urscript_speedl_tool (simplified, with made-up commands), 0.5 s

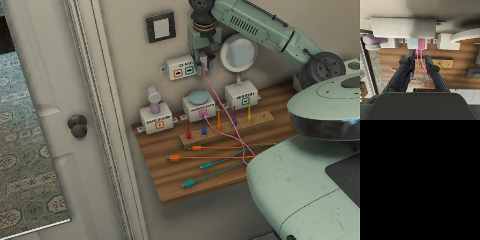R -1 803 1237, -6 98 17, 94 0 33, 24. Base. Camera 1012, -6 63 78, 100 9 0

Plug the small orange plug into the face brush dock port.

speedl(in_tool([-0.163, -0.065, -0.001, 0.03, 0.71, -0.84]), a=5)
rq_move(212)
set_base([0.000, 0.000, 0.000])
